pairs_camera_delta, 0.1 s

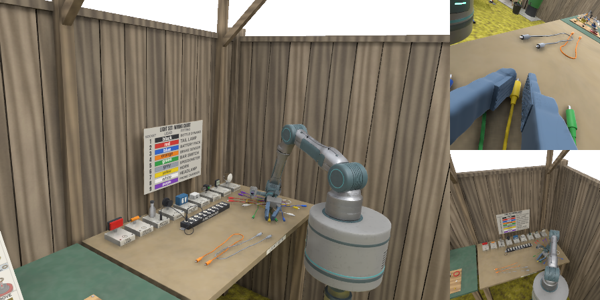R 228 355 1811, -21 55 -81, -97 -19 12, 14. Base. Camera 1619, 5 -97 -23

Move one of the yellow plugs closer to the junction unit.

position x=+0 y=+6 z=+2 rotation rx=+0.1 ry=-0.2 rz=+0.8 grip=-4 | base forward=+0 left=+0 turn_left=+0.0
